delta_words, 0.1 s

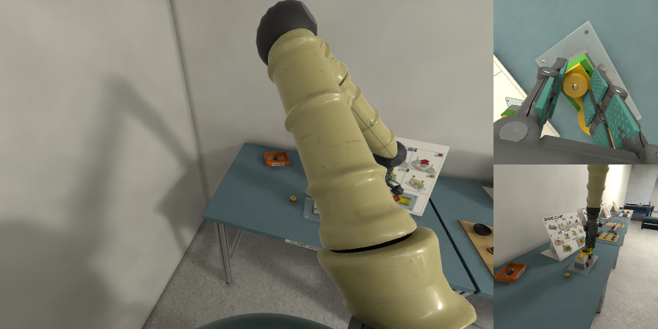R 444 590 495, 1 100 -1, -93 0 -38, 32. Base. Camera 697, 0 63 78, 100 0 0

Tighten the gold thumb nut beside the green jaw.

R down 2 near 1 ccw 26 tipleft 1 B500500500
